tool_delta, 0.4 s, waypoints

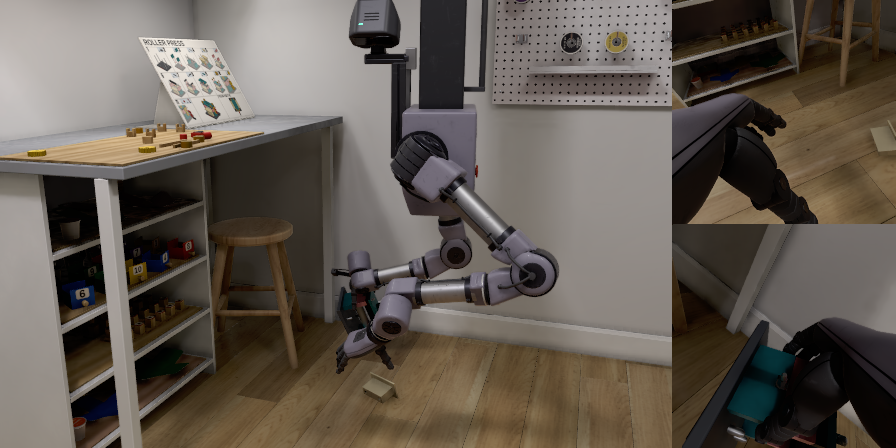R 60 804 2130, -5 98 17, 18 -16 97, 65, tips 15 -1 125, 24 86 125, 5 74 125, -13 76 121, -39 97 106. L 70 733 1503, 19 91 37, 92 -3 -40, 96, tips 15 12 123, 26 -105 124, 5 -106 125, -16 -106 122, -40 -102 103. Base. Camera 998, 0 24 97, 100 1 0

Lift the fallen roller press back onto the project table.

R505507489498500500485t502543497i498477497m500489496r500495499l500499501 L502497501500500500500 B500500500
